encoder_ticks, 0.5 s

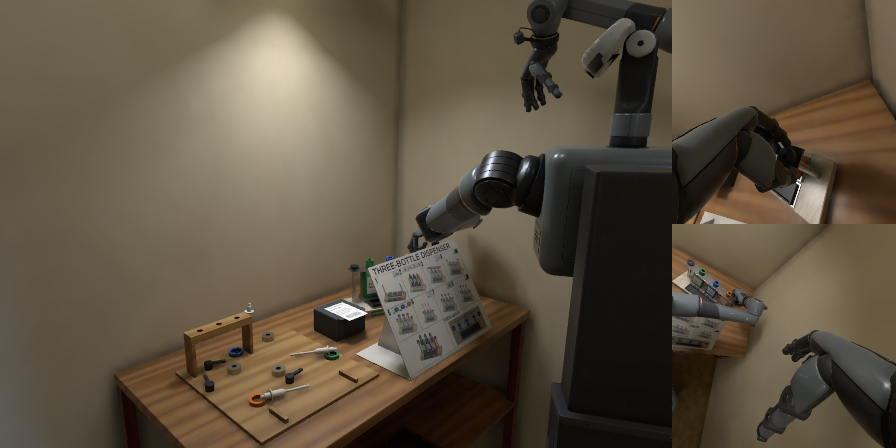R joints 143 30 -81 62 -69 104 -149, 387 116 690, -7 -39 -92, 89 39 -23, 96, tips 17 -13 122, 29 106 123, 6 107 125, -18 107 121. L joints 43 40 -39 63 21 -96 107, 653 438 167, 0 2 -100, -3 -100 -2, 30, tips 16 -23 124, 26 -70 124, 6 -70 125, -13 -40 67. Torso joints 791. Base. Camera -967 267 653, 93 29 -23, 29 -96 -1
3676,2394,1130,2757,1264,3236,354,96,17,-13,122,29,106,123,6,107,125,-18,107,121,2535,2507,1610,2763,2283,953,3260,30,16,-23,124,26,-70,124,6,-70,125,-13,-40,67,791,0,0,2048

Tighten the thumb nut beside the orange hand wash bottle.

3676,2394,1130,2758,1265,3236,354,96,17,-13,122,29,106,124,6,107,125,-18,107,121,2536,2507,1610,2763,2283,953,3260,7,18,-40,120,25,-62,123,6,-61,122,-13,-40,64,791,0,0,2048
